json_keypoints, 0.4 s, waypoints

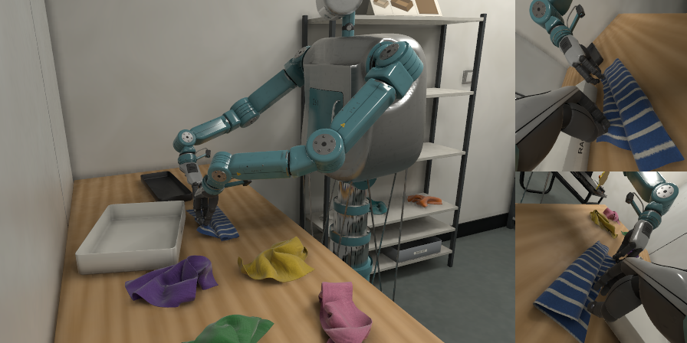R 516 -164 45, 2 0 -100, 4 100 0, 25, tips 16 27 124, 23 66 126, 3 68 126. L 527 1 44, 7 0 -100, -26 97 -2, 0, tips 10 -44 122, 19 -47 123, 3 -53 125. Base. Camera 800 1097 532, -36 -89 -29, -92 38 -2
{"right": {"points": [513.2, -164.2, 165.0, 515.0, -186.1, 45.0, 516.7, -141.3, 45.2], "thumb": [16.1, 27.2, 124.0], "index": [23.0, 66.1, 126.3], "middle": [3.4, 68.0, 126.3]}, "left": {"points": [519.2, 0.5, 164.1, 524.5, 10.3, 44.2, 529.6, -9.0, 44.6], "thumb": [10.3, -43.7, 122.3], "index": [18.8, -47.1, 123.2], "middle": [3.4, -53.1, 125.0]}, "base": [0.0, 0.0, 0.000]}

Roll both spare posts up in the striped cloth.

{"right": {"points": [519.4, -174.9, 163.3, 520.6, -204.2, 43.2, 518.9, -144.8, 43.4], "thumb": [15.8, 19.2, 123.9], "index": [21.1, 73.6, 125.6], "middle": [4.3, 73.5, 125.8]}, "left": {"points": [519.1, 0.4, 164.2, 524.5, 10.2, 44.3, 529.6, -9.1, 44.6], "thumb": [18.0, -64.7, 112.5], "index": [19.6, -36.0, 117.6], "middle": [4.4, -45.1, 121.1]}, "base": [-0.1, 0.1, 0.000]}
